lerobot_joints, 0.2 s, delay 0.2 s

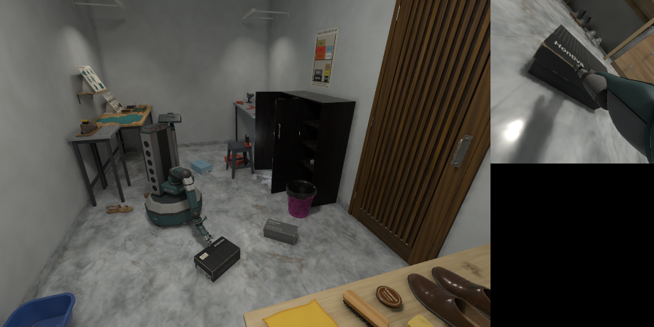R joints 31 64 98 -24 0, 579 -290 80, 6 -4 -100, 86 -51 8, 35, tips 55 104 74, 27 148 91, 5 160 92. Torso joints 7. Base. Camera 1511 -1484 1460, -39 83 -41, 91 42 0
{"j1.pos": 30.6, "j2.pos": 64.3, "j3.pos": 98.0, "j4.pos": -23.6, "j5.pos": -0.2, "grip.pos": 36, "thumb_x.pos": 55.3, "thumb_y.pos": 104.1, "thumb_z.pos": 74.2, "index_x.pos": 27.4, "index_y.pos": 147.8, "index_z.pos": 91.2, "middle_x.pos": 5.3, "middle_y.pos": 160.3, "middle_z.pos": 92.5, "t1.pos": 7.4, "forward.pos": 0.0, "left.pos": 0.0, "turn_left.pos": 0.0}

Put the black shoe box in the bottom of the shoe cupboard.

{"j1.pos": 31.3, "j2.pos": 68.5, "j3.pos": 102.4, "j4.pos": -38.5, "j5.pos": 0.0, "grip.pos": 22, "thumb_x.pos": 55.4, "thumb_y.pos": 103.7, "thumb_z.pos": 74.7, "index_x.pos": 26.5, "index_y.pos": 142.4, "index_z.pos": 98.1, "middle_x.pos": 4.2, "middle_y.pos": 152.1, "middle_z.pos": 103.9, "t1.pos": 6.6, "forward.pos": 0.0, "left.pos": 0.0, "turn_left.pos": 0.0}
